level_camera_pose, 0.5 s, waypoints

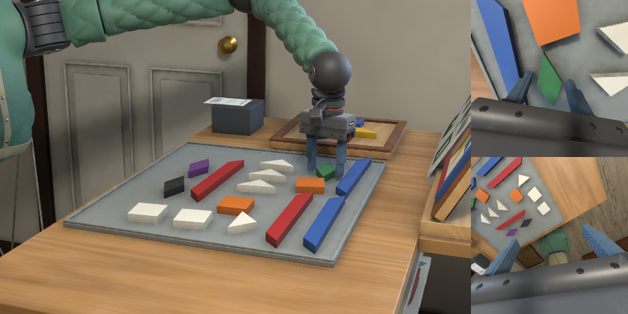R -165 60 1197, 0 100 0, -63 0 -77, 110. L 194 478 1482, 0 100 0, -79 0 61, 58. Camera 508, 0 29 96, 100 0 0
R459515549500600500437500423110 L549619621500600500421500561058

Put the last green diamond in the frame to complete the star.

L549618621500600500421500561031
